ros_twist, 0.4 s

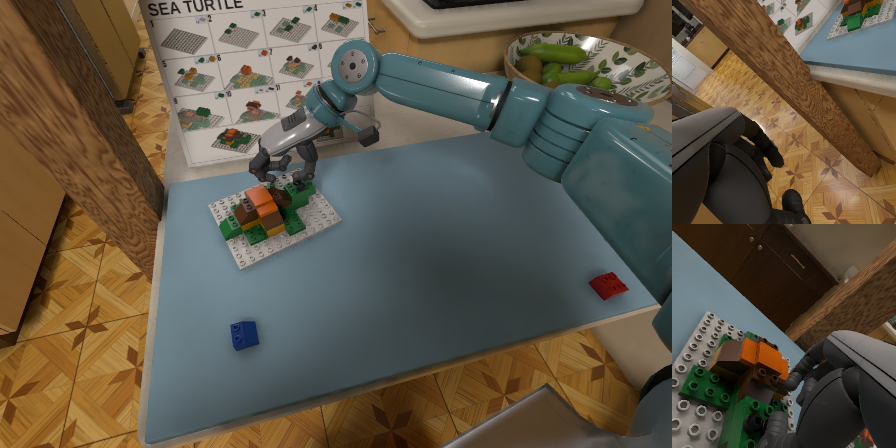R 606 -113 70, 3 14 -99, 21 97 14, 14, tips 17 27 105, 17 69 108, 6 43 75. L 429 381 135, 0 0 -100, -90 43 0, 16, tips 17 -25 107, 17 -69 108, 7 -43 74. Base. Head -24 52. Camera 197 -31 471, 56 -25 -79, -41 -91 0

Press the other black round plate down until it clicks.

right_twist: {linear: {x: 0.005, y: 0.001, z: 0.038}, angular: {x: -0.01, y: -0.02, z: 0.00}}
right_gripper: {position: 0.035}
right_thumb: {thumb_x: -0.007, thumb_y: -0.040, thumb_z: 0.014}
right_index: {index_x: -0.005, index_y: 0.034, index_z: 0.014}
right_middle: {middle_x: 0.000, middle_y: 0.000, middle_z: 0.000}
left_twist: {linear: {x: 0.000, y: 0.000, z: 0.000}, angular: {x: 0.00, y: 0.00, z: 0.00}}
left_gripper: {position: 0.015}
left_thumb: {thumb_x: 0.000, thumb_y: 0.000, thumb_z: 0.000}
left_index: {index_x: 0.000, index_y: 0.000, index_z: 0.000}
left_middle: {middle_x: 0.000, middle_y: 0.000, middle_z: 0.000}
cmd_vel: {linear: {x: 0.000, y: 0.000}, angular: {z: 0.000}}
head: {pan: 0.00, tilt: 0.00}
